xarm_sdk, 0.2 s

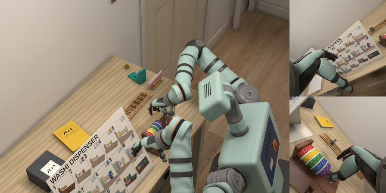R 494 -67 109, 0 0 -100, 98 -22 0, 34, tips 12 8 105, 12 71 106, 5 37 55. L 404 301 316, 0 0 -100, -100 0 0, 81, tips 13 10 103, 18 -89 104, 3 -90 105. Base. Camera 92 1209 1533, 24 -67 -70, -95 -33 -1
right.set_servo_cartesian([493.7, -66.9, 109.1, 179.9, 0.1, 77.5])
right.set_gripper_position(357)
right.move_thumb(12.2, 7.6, 104.8)
right.move_index(12.3, 71.4, 105.6)
right.move_middle(5.3, 36.6, 54.5)
left.set_servo_cartesian([404.1, 300.8, 316.4, 179.9, -0.2, -89.9])
left.set_gripper_position(850)
left.move_thumb(12.7, 10.4, 103.3)
left.move_index(17.8, -89.1, 104.3)
left.move_middle(3.4, -89.6, 105.2)
base.move(0.0, 0.0, 0.0)

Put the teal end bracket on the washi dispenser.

right.set_servo_cartesian([514.3, -101.2, 122.4, 180.0, 0.1, 86.6])
right.set_gripper_position(418)
right.move_thumb(12.2, 4.2, 104.7)
right.move_index(12.4, 73.9, 105.5)
right.move_middle(5.3, 36.8, 59.6)
left.set_servo_cartesian([404.2, 300.2, 316.5, 179.9, -0.1, -89.9])
base.move(-0.1, -0.1, 0.0)
